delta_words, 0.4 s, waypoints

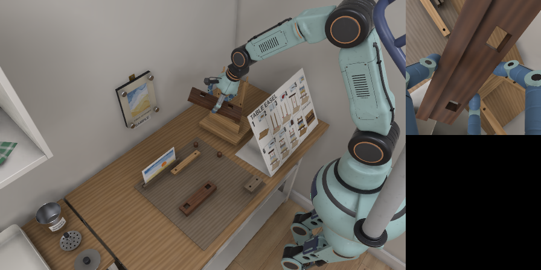R 41 804 931, -36 92 17, 23 -9 97, 68, tips 0 -54 147, 30 19 145, -30 20 145. Base. Camera 1862, -1 73 68, 100 2 0

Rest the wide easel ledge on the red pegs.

R right 42 up 53 away 77 tipnear 19 cw 19 tipright 9 close 15t500523497i497485497m502485497 B500500500
